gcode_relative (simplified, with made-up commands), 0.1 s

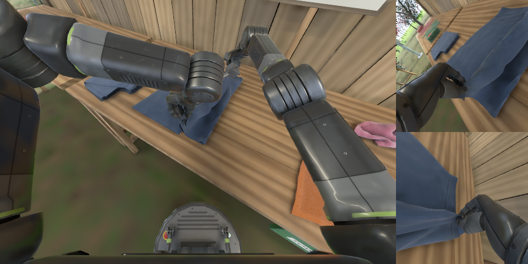R 796 -182 870, 12 -23 -97, 88 47 0, 0, tips 17 39 124, 18 57 125, 3 50 127, -12 47 122, -28 49 109. L 459 37 918, -1 0 -100, -80 -59 1, 0, tips 15 -42 125, 22 -56 126, 5 -55 126, -12 -47 121, -28 -49 109. Base. Head 0 47. Camera 147 0 1263, 56 0 -83, 0 -100 0

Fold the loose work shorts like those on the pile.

M100 (base) 10.9 26.1 -1.2
